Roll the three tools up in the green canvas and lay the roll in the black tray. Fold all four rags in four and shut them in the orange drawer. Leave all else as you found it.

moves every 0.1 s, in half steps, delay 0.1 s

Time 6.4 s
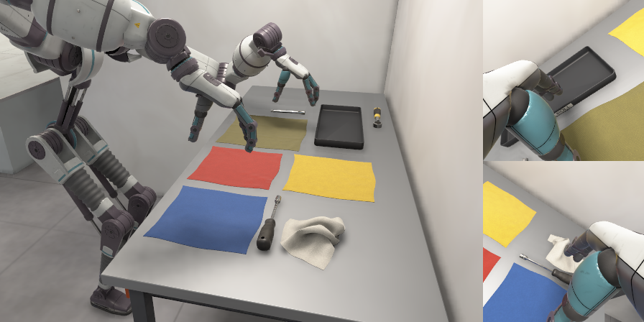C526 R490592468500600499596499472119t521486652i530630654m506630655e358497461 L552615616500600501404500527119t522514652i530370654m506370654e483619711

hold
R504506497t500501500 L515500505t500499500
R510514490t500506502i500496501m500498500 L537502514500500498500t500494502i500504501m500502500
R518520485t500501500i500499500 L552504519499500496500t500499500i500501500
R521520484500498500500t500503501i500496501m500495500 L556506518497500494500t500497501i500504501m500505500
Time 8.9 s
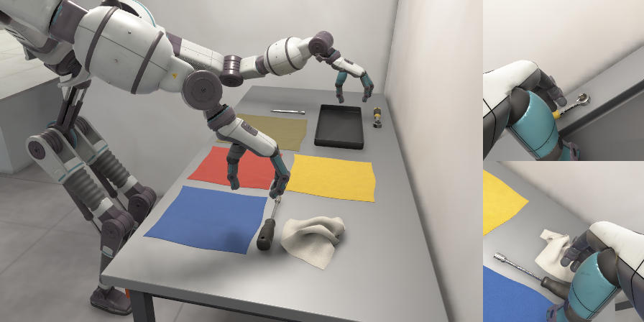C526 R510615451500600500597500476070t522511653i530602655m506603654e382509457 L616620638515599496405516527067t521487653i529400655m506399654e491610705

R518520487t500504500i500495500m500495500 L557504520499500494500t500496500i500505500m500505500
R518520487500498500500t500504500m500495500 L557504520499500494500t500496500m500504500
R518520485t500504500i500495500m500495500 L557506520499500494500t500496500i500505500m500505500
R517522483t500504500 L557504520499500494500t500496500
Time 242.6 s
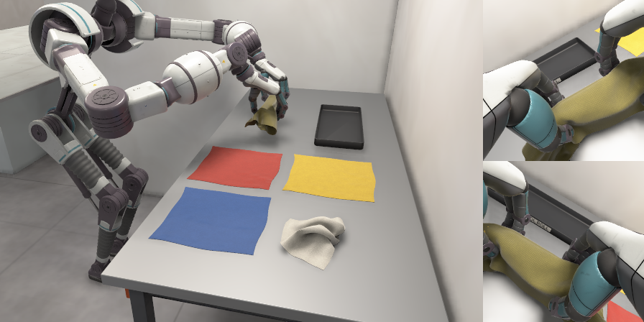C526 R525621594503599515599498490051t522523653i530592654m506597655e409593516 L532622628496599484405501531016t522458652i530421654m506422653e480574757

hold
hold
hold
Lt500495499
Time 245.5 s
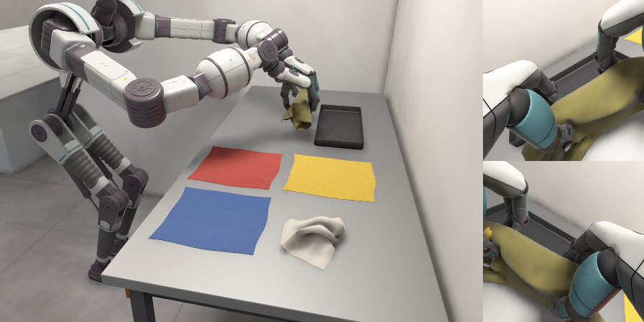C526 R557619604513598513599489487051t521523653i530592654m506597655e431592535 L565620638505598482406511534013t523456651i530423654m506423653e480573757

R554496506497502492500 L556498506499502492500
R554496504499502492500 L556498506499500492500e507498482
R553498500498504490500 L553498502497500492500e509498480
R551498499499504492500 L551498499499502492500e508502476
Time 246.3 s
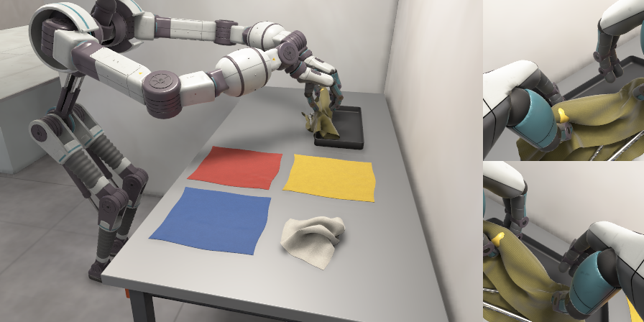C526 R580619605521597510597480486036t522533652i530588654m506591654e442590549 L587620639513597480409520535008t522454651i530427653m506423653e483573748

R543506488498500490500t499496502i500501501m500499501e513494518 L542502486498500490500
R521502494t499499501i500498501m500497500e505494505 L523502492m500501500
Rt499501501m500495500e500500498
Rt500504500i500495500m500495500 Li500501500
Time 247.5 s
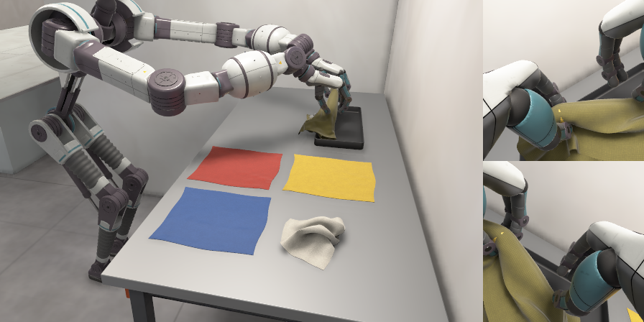C526 R588619603527596509596474486026t521535653i530581655m506581654e444590553 L596620636519596478410525535007t522453651i530427654m506424653e484575742

Rt500498500i500502500m500501500 L500502500t500501501m500500501
R500500498500500502500 L502508500500500502500t500501501i500500501
R500500498501500504500t500498500i500502500m500502500 L504514499501500504500t500501500
R502500498501500506500t500498500i500502500m500502500 L506516499501500506500t500501500m500501500
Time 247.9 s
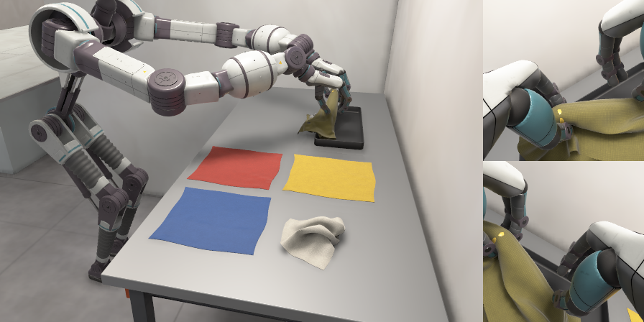C526 R588619603527596509596475486027t521534653i530582655m506582654e444590553 L596621636518596478410525535009t522455652i530427654m506424654e484575742

R501502496501500506500i500502500 L506516501503500506500
R499502496501500506500t500497500i500503500m500503500 L506516501503500504500
R499502496501500506500t500498500i500502500m500501500 L504516499501500504500
Rt500497500i500503500m500503500 L504516499501500506500t500501500
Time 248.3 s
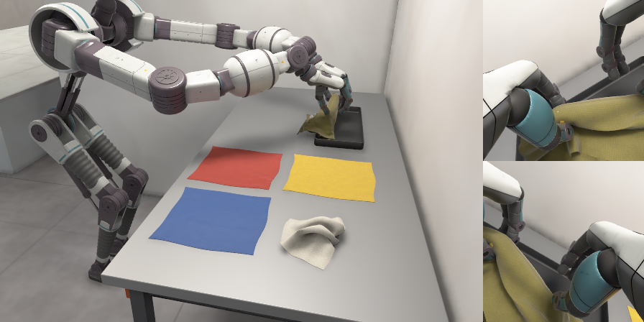C526 R588620602523597510597479485032t521532653i530584655m506584654e445588554 L597624636515597480409521535010t521456652i530426655m506425654e485576739

R500500498503500504500i500501500m500501500 L506516501
R500500498501500506500t500496500i500503500m500504500 L506518499503500504500
R501500496501500506500t500498500i500501500m500501500 L506518501503500506500
R500500498501500506500t501496500i500504500m500504500 L506516499501500506500
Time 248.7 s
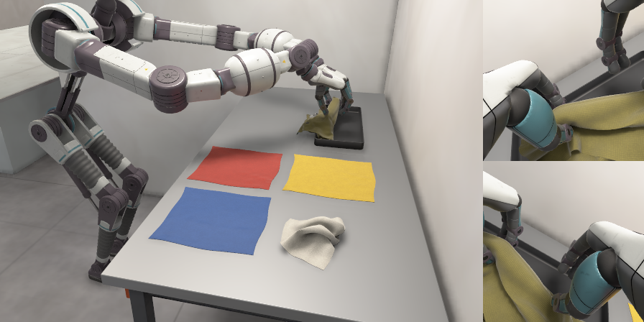C526 R588620601519598511597482485038t521529653i530587655m506587654e446588555 L598628636511597480408518535011t521457653i530426655m506425654e485577737

R499500496501500506500t501499500i500502500m500501500 L506516501501500504500
R501500496501500504500t500496500i500504500m500504500 L504518499501500504500
R502500498501500504500t500499500i500501500m500501500 L506518501503500504500
R499502496501500506500t500496500i500504500m500504500 L506518499503500506500
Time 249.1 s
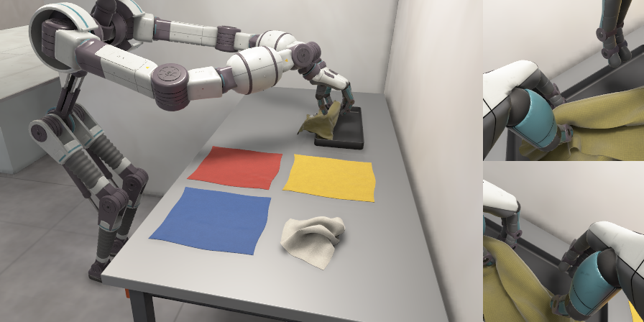C526 R588620601516598512598486485044t521526653i530590655m506590655e447586556 L599631636508598481408514535011t521458653i530426655m506425654e486579733

R499500496501500506500t500498500i500501500m500501500 L506516499
R499500496503500506500t500496500i500504500m500504500 L504516499501500504500
R500500498503500504500t500497500 L504516501501500504500
L502508500501500504500
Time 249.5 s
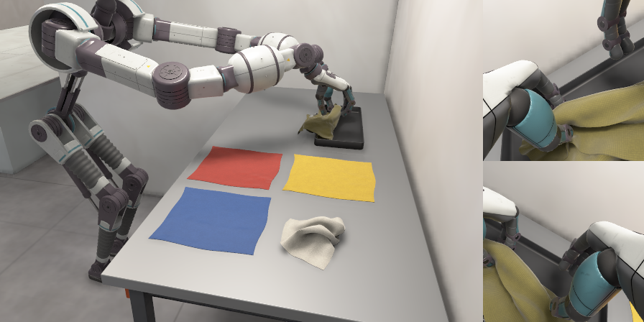C526 R587620600512598513598490485050t521523653i530593655m506593655e448585557 L600635636504598482407510536012t521458653i530426655m506425654e486580730

Le501492496
hold
L500498500
hold
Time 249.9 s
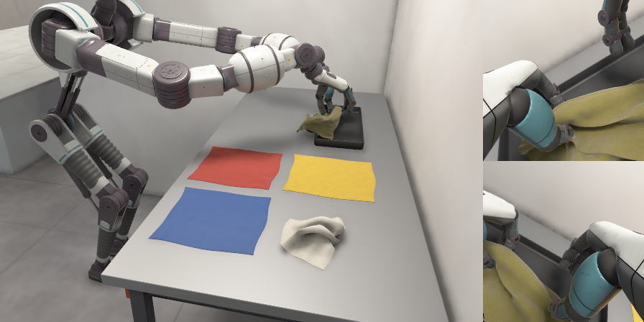C526 R587620600511598514598491485054t521521653i530596655m506596655e448585557 L600636636503598483407509536012t521458653i530426655m506425654e486579729

hold
hold
hold
hold
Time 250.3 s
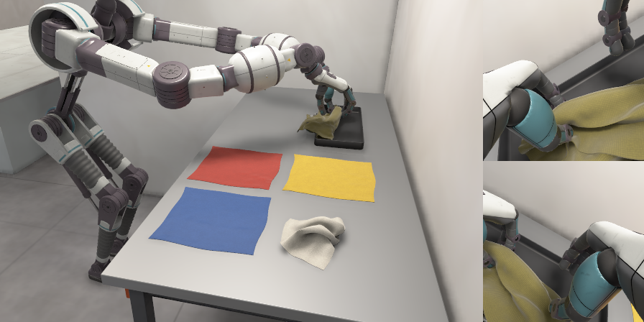C526 R587620600511598514598491485054t521521653i530596655m506596655e448585557 L600637636503598483407509536012t521458653i530426655m506425654e486579729

hold
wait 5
Rt500496501i499505501m500495498
Rt500486502i497516502m500476485
Rt500475501i494522501m501466465
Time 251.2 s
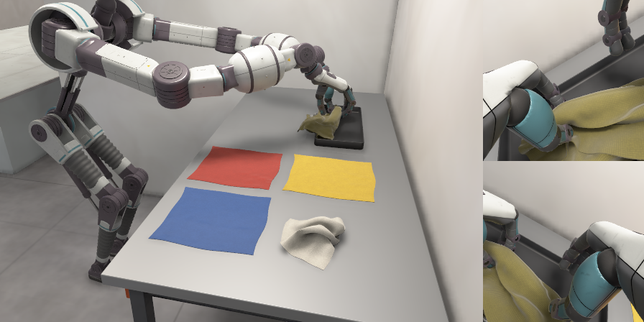C526 R587620600511598514598491485056t521520653i530597655m506595654e448585557 L600636636503598483407509536012t521458653i530426655m506425654e486579729

Rt501475499i493526497m502467450
Rt501480497i495518496m502484458
Rm501495476
Rm501499490
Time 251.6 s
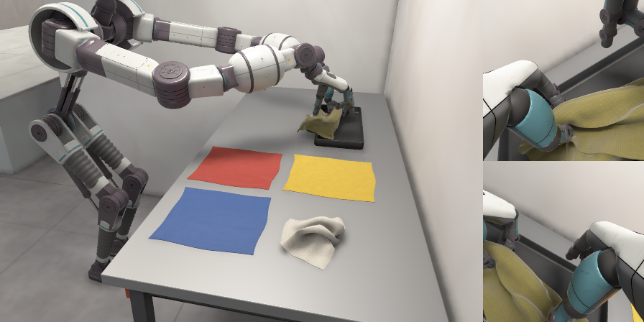C526 R587620600511598514598491485080t522491653i522627654m508555603e448585557 L600636636503598483407509536012t521458653i530426655m506425654e486579729

hold
Rt500503501i500498501 L500500500i500499500
R491498494498502502500i500497501 Lt500501501m500499501
R481498487496504503500t500506501i500498500 L500502500t500502501i500498500
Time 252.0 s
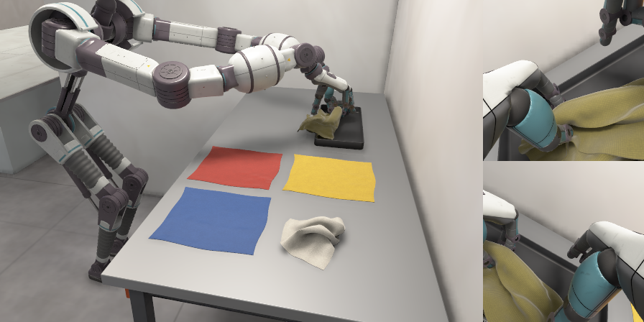C526 R587620600511598514598491485084t522487652i522628653m509554593e448585557 L600636636503598483407509536012t521458653i530426655m506425654e486579729

R475496484496506503500i499497501 Lt500506500i500495499m500495500
R475498484498506502500t500504501i500494502 L498502500t500501500i500499500m500499500
R477496486499506504500t499514502i500482503m500500497 Lt500504500i500496500m500497500
R477498486497504505500t499503500i500496500m500501500 L500502500t501502500i500498500
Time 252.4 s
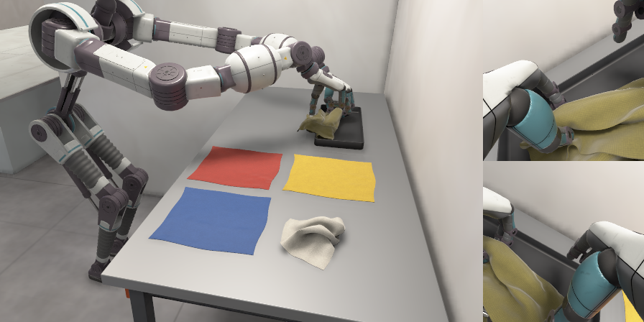C526 R583620597510599511598492481075t522493653i521624655m509554593e445586553 L600637636503598483407509536020t521462653i530422654m506422655e486579729

R477496488496504503500t500501499i500501499m500500501 Lt501506500i500494500m500495500
R477500488496504503500t500499498i500503498m500500502 Lt501502500i500498500m500499500
R480498489499506504500t500502499i500498499 Lt500504500i500496500m500497500
R480498491499506504500t500505500i500496500 L498500500t500501500i500499500
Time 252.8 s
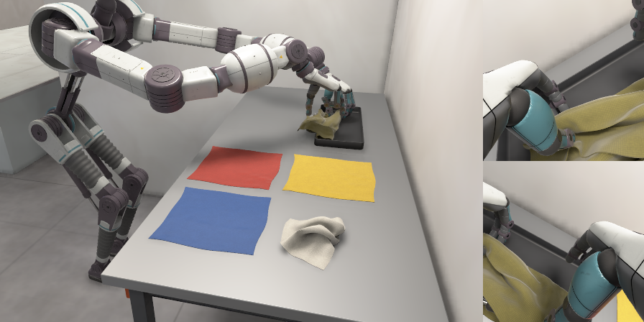C526 R578619594509599509597494478067t522499653i522617655m509554593e443586549 L600637636503598483407509536028t522467653i530417655m506418655e486579728

R481498495497504505500t500506500i500495500e494492487 Lt500504500i500497500m500495500
R481500497496504503500t500507500i500493500e494494487 Lt500501500i500501500m500498500
R484498499496504503500i500491500e496494491 L500496502t500504500i500497500m500496500
R484502499499506504500t500505500i500495500 L501488504500502500500t500501500i500499500m500499500
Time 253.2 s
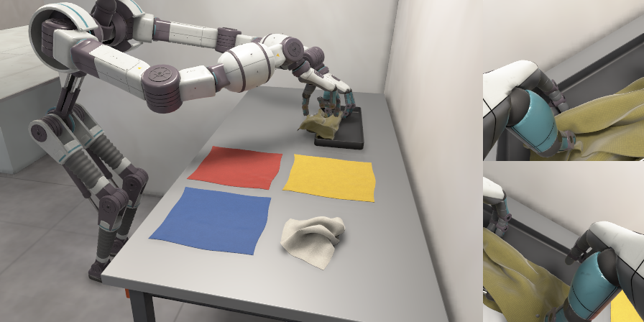C526 R574619593507600507597495475057t522505653i522611655m509554593e442585546 L600637636503598483407509536034t521469653i530415655m506415655e486580729

R484500501499508504500t500505500i500495500 L501480506t500504500i500496500m500496500
R484500503498510502500t500505500i500495500 L503472508500502500500t500501500i500499500m500499500
R485500507498510502500t500505500i500495500 L504466509502502500500t500504500i500496500m500496500
R485502507498510502500t500505500i500495500 L504460511502502500500t500501500i500499500m500499500
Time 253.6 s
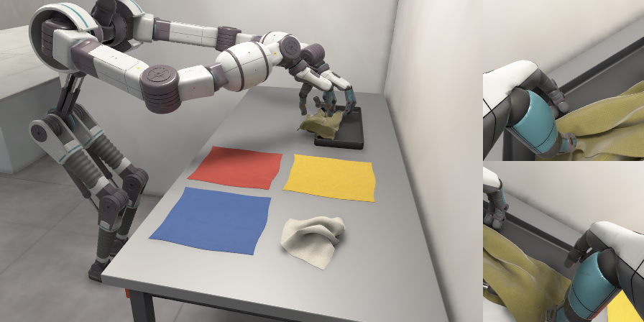C526 R571619593505600506595497469047t522511653i522603655m509554593e441585545 L600634637502598483407509537040t521472653i530412655m506412655e486578730

R487502506498510502500t500504500 L504456513500502500500t500504500i500496500m500496500
R485504505498512502500t500505500i500495500m500500499 L503456516500504500500t500501500i500499500m500500499
R487504504499512504500t501515499i502484498m500500497 L503458518t500504500i500496500m500497500e502476512
R487502504499510504500t500501500i500498500m500501500 L505458517500502500500t500501500i500499500m500499500e502474510
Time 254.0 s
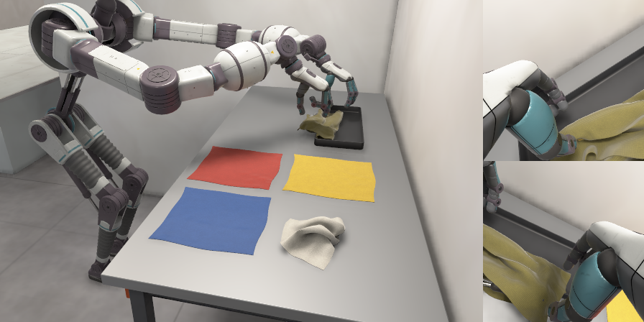C526 R567619594505600504592498462039t522517653i522598655m509554593e441586545 L601625640502599483408509539045t521475653i530409655m506409655e487575732

R487502504498510502500t499499500i499501500m500500501 L505462517500502500500t500504500i500496500m500496500
R485504505498510502500t499498501 L503470518500504500500t500501500i500500499m500499500
R487506504498510502500 L504476522t500504500i500497500m500497500
R489502506498510502500t500501500i500499500 L506476523498504502500t500501500i500499500m500499500
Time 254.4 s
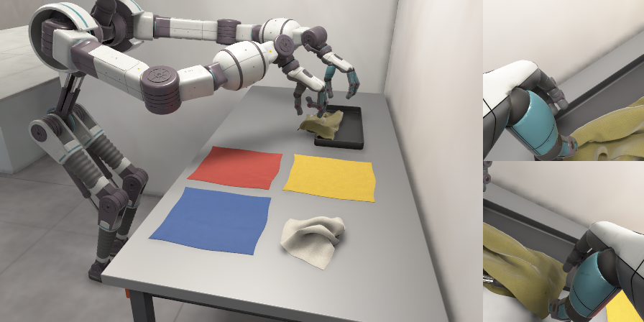C526 R564620595503600503589499455033t521520653i521594654m509554593e441586546 L601617644502599483409509541051t521478653i530406655m506406654e487571734

R487504506498512502500t500502500i500499500 L505478528498506502500t500503500i500497500m500497500
R487504506500512502500t501507499i501495500m500500499 L502480532498506500500t501501500i500499500m500499500
R487506504499510504500t500502500i500499500m500500501 L501480536498506500500t501502500i500498500m500498500
R489506504499510504500t500504500i500497500m500500501 L499482541498506502500
